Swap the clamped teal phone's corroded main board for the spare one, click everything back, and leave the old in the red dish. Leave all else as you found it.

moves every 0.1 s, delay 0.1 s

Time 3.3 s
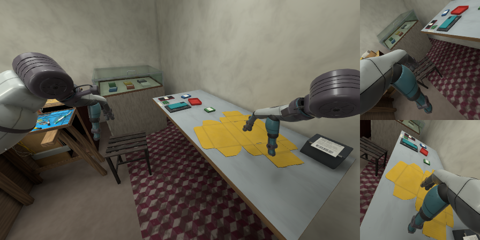C532 R578580342500600500487500599119t521486652i530630654m506630655e661492238 L420571355500600500514500401119t522514652i530370654m506370654e349570259

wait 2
B501502498
B503504496
B504507494
B505509493
B507511491
B508512489
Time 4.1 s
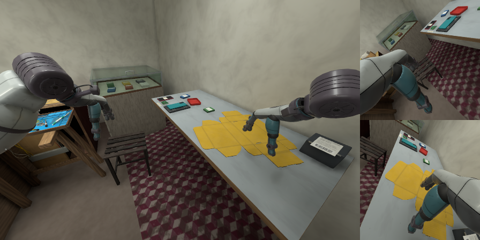C532 R578580342500600500487500599119t521486652i530630654m506630655e661492238 L420571355499600500514500401119t522514652i530370654m506370654e349570259

B510514487
B511517486
B512519484
B513520483
B514522481
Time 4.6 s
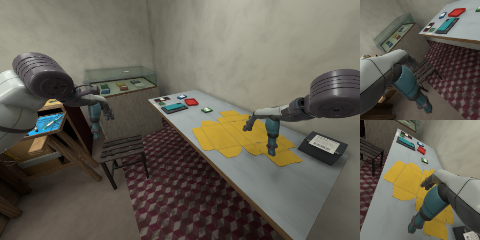C532 R578580342500600500487500599119t521486652i530630654m506630655e661492238 L420571355499600500514500401119t522514652i530370654m506370654e349570259

B516524479
B517526477
B518527476
B519529475
B520530474
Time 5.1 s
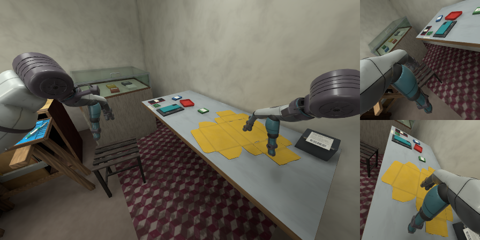C532 R578580342500600500487500599119t521486652i530630654m506630655e661492238 L420571355499600500514500401119t522514652i530370654m506370654e349570259

B521532473
B522533471
B523535470
B523535469
B524536468
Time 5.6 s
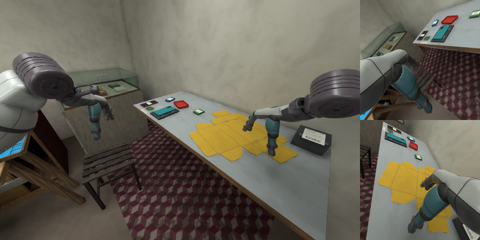C532 R578580342500600500487500599119t521486652i530630654m506630655e661492238 L420571355499600500514500401119t522514652i530370654m506370654e349570259

B525537467
B526539466
B526540466
B527540465
B527540465
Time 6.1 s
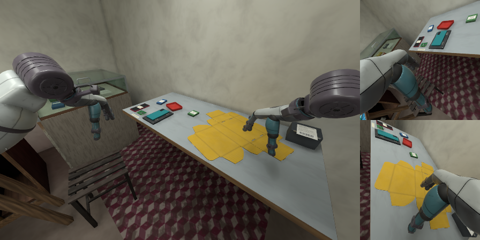C532 R578580342500600500487500599119t521486652i530630654m506630655e661492238 L420571355499600500514500401119t522514652i530370654m506370654e349570259

B527541464
B528541464
B528541464
B528542464
B528542463
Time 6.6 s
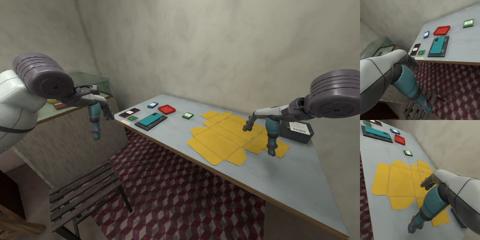C532 R578580342500600500487500599119t521486652i530630654m506630655e661492238 L420571355499600500514500401119t522514652i530370654m506370654e349570259

B528542463
B528541464
B528541464
B528541464
B527541464
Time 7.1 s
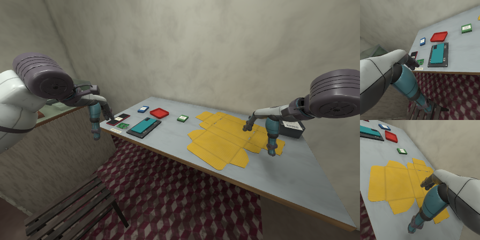C532 R578580342500600500487500599119t521486652i530630654m506630655e661492238 L420571355499600500514500401119t522514652i530370654m506370654e349570259

B526540465
B526539466
B526538467
B525537467
B525537468
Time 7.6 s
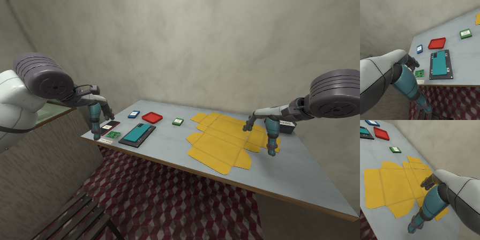C532 R578580342500600500487500599119t521486652i530630654m506630655e661492238 L420571355499600500514500401119t522514652i530370654m506370654e349570259

B524536469
B523535470
B522533471
B521532472
B520530473
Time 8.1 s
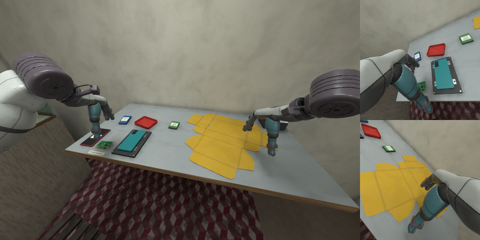C532 R578580342500600500487500599119t521486652i530630654m506630655e662492238 L420572355499600500514500401119t522514652i530370654m506370654e349570259

B519529475
B518527476
B517526478
B516524479
B514522481
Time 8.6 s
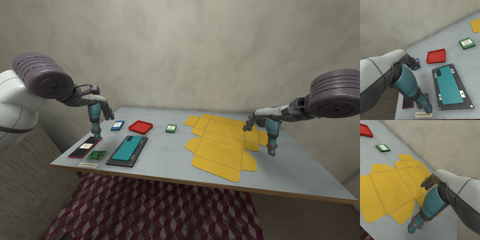C532 R578580342500600500487500599119t521486652i530630654m506630655e662492238 L420572355499600500514500401119t522514652i530370654m506370654e349570259

B513520482
B512519484
B511517485
B510515487
B508513489
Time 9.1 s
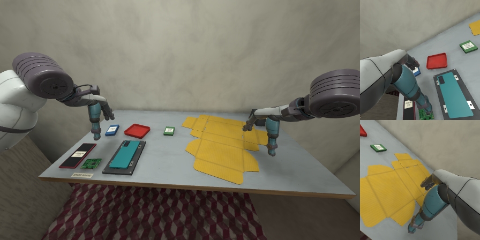C532 R578580342500600500487500599119t521486652i530630654m506630655e661492238 L420571355499600500514500401119t522514652i530370654m506370654e349570259

B507511491
B505509492
B504506494
B503504496
hold
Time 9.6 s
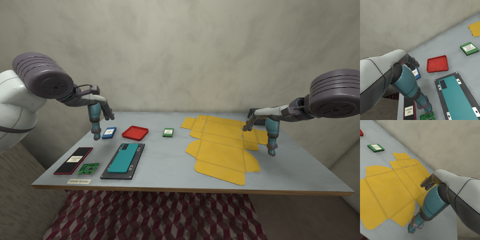C532 R578580342500600500487500599119t521486652i530630654m506630655e662492238 L420572355500600500514500401119t522514652i530370654m506370654e349570259

hold
hold
hold
Ri499500500m500498500
Ri497500500m500476498
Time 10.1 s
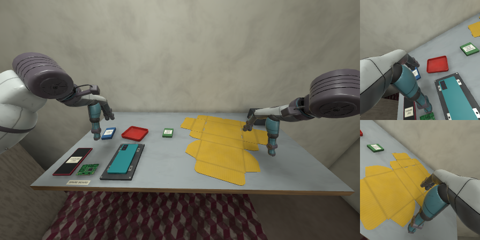C532 R578580342500600500487500599119t521486652i530630654m506630655e661492238 L420571355499600500514500401119t522514652i530370654m506370654e349570259

Ri494500500m501446482
Ri493500499m502433454
Rm502450448
Rm502477462
Rm501494484
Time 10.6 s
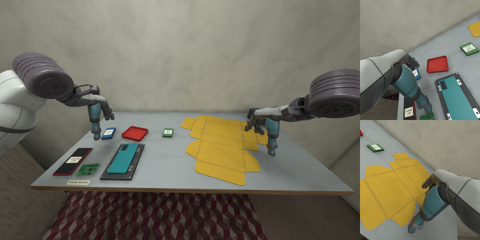C532 R578580342500600500487500599087t521486652i523626654m507560614e661492238 L420571355499600500514500401119t522514652i530370654m506370654e349570259

Rm501498492
Ri499499500m500500494
R500495500t500503501i499496500 L500493500501500500500
R500489500t500507501i500493500 L500481500502500500500
R500487500t500510501i500493499 L500466499505500501500
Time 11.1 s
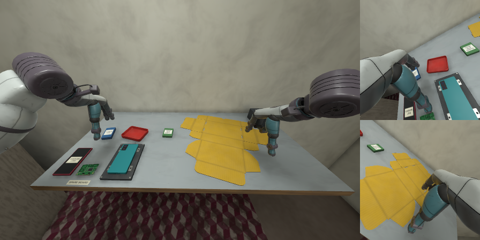C532 R578579342500600500487500599081t521487652i521621655m508554594e661491238 L420571355499600501514501401119t522514652i530370654m506370654e349569259

Rt500511501i500493499 L500455499508500502500
Rt500510500i500493499 L500448499510500502500
Rt500511500i500492500 L501446499510500502500e500479508
Rt500511500i500490496 L501445499510500502500e501477509
Rt500510499i501489491 L500445499511500502500e503477509
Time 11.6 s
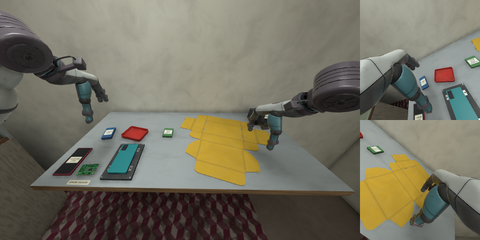C532 R578576342500600500487500599059t522503653i522609655m508554593e661490237 L419548355497599514514515402119t522514652i530370654m506370654e349561262

Rt500510493i502490485 L500446499511500502500
Rt501511487i501496492 L500448499510500502500
Rt502510483i501497492 L500455499508500502500
Rt502505489i501497494 L500465500506500501500
Rt501504492i501496494 L501479500503500501500
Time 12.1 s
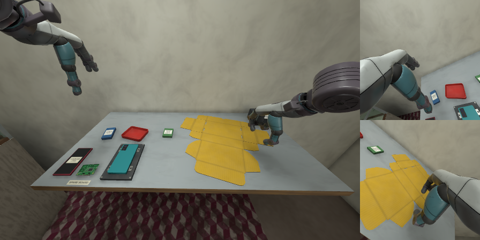C532 R578576342500600500487500599034t523520642i523596641m508554593e661490237 L419521355493595532513532406119t522514652i530370654m506370654e351551268

Rt500507496i501493496m500500498 L500491500
Rt500501501i500499500m500500499
Rt500499500i500502501
Rm500500501 L500500500
hold
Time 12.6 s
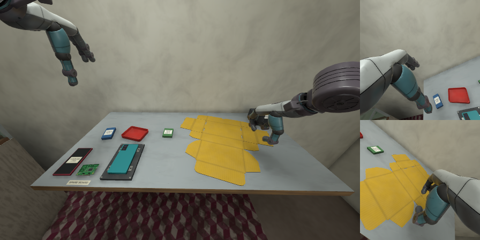C532 R578576342500600500487500599028t524525636i525591636m508554592e661490237 L419515355493594534513535407119t522514652i530370654m506370654e352549269

R501500500
R502501500500501501500
R503501500
R503502500500502502500e505509497
R504502501500503503500e506513497
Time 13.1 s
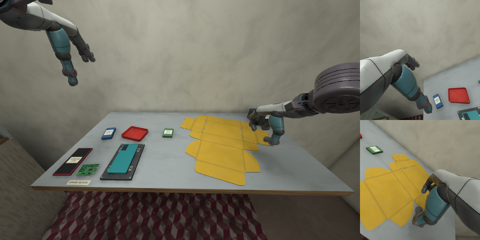C532 R579577342499600500488500599030t524524634i525593636m508554593e661491236 L419515355493594534513535407119t522514652i530370654m506370654e352549269

R505502501500503503500e507515496
R506503501500503503500e507516496
R506504501500503504500e508520496
R506505502500504504500e509521496
R505506502500504505500e508523497
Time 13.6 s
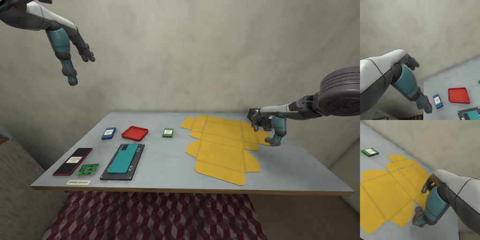C532 R582578343492600500493500600030t524524634i525593636m508554593e665499234 L419515355493594534513535407119t522514652i530370654m506370654e352549269

R504508502500504505500e509526497
R503509503499504506500e509530499
R501509503499504506500e509532500
R499510503499504506500e508533501
R496511504499504507500e507536503 Le498498498
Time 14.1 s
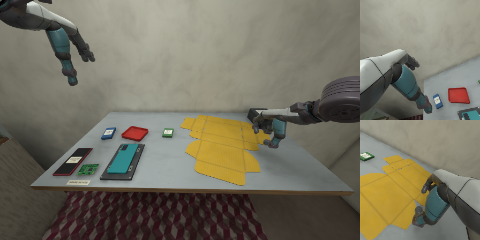C532 R582582344482598500501500600030t524524634i525593636m508554593e670513232 L419515355493594534513535407119t522514652i530370654m506370654e352549269

R494512505498504507500e507539505
R490513505498503507500e504541510
R486513506498502507500e503539511
R482514507498502508500e501541515
R479514508498502508500e498542517
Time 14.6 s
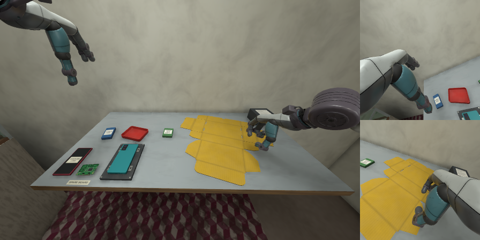C532 R577588346469595498506504600030t524524634i525593636m508554593e672532236 L419515355492594534513535407119t522514652i530370654m506370654e351548269

R475512509498501507500e496540521
R472513508497501507500e492538525
R466511509497500507500e489539529
R463511509496500506500e487537532
R461509509496500506500e484532534
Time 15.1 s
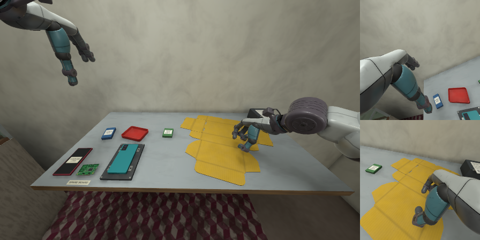C532 R562595351457590494506510599030t524524634i525593636m508554593e670554248 L419515355492594534513535407119t522514652i530370654m506370654e351548269

R458508509496499505500e481529537
R456507508495499504500e479526539
R453505507495499503500e477521541
R451503506496499503500e473518542
R450501505496498502500e471514543
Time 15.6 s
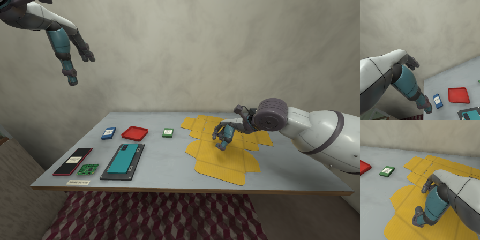C532 R539598355450585485504519598030t524524634i525593636m508554593e659568267 L419515355492594534513535407119t522514652i530370654m506370654e351548269

R449500503496497500500e469509544
R448498502497497499500e466504545
R448496501498497498500e465499544
R449496499498497497500e463496543
R450494497499497496500e462491542
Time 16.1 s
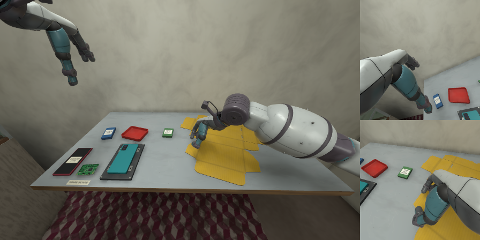C532 R512597356452585478499525597030t524524634i525593636m508554593e643572291 L419515355492594534513535407119t522514652i530370654m506370654e352548269

R451494495500497495500e461487540
R454493494501498494500e461483537
R456493494501498494500e460480535
R458493494502498493500e459478533
R461493493502498493500e461477529
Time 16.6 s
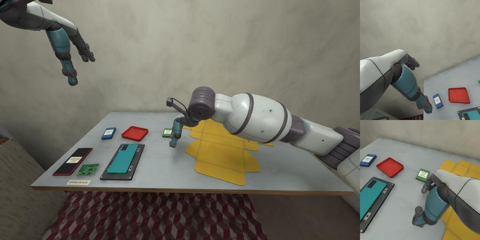C532 R488594353461589476497525597030t524524634i525593636m508554593e623565311 L419515355492594534513535407119t522514652i530370654m506370654e352548269

R464492493503498493500e462473526
R468493493504498492500e463472523
R470494493505499492500e464471520
R473493493505499492500e464471517
R475494494505500492500e465471515
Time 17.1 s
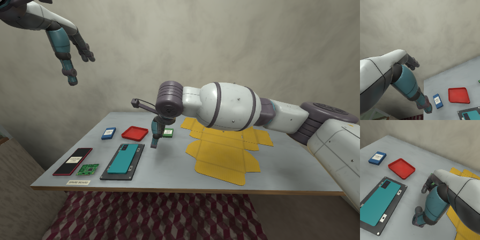C532 R471591350475595481498519598030t524524634i525593636m508554593e603551324 L419515355492594534513535407119t522514652i530370654m506370654e352548269

R478494495505500492500e466472513
R481494495506500493500e468473510
R483495496506500493500e472472507
R485495497506500494500e474473505
R487495497506500494500e476476504
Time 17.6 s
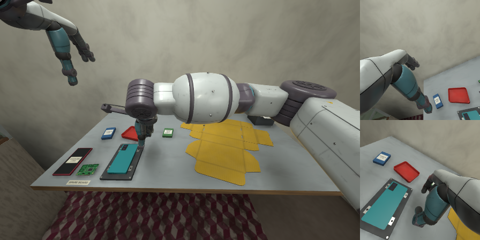C532 R462589348488599490500510600030t524524634i525593636m508555593e586537330 L419515355492594534513535407119t522514652i530370654m506370654e352548269

R490496497505501495500e478481503
R491495499505501495500e480481502
R492496499504501496500e482482501
R493496499504500496500e485486501
R495497499504500497500e487488500
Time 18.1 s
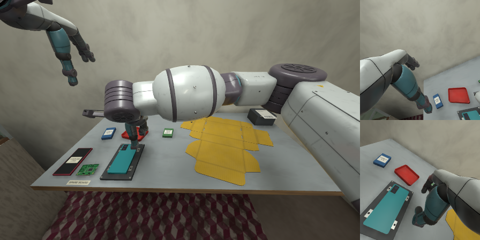C532 R457586347496600499502501600030t524524634i525593636m508555593e575526332 L419515355492594534513535407119t522514652i530370654m506370654e351548269

R496498500503500497500e490491500
R497497500e492490499
R498500499501501499500
hold
hold
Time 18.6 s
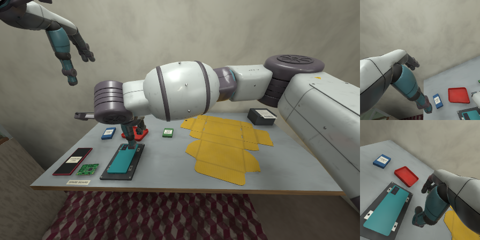C532 R455585347500600503502497600030t524524634i525593636m508554593e570521332 L419515355493594534513535407119t522514652i530370654m506370654e352548269

hold
hold
R497504502
R492508505
R487513509499499500500
R483517512498499500500
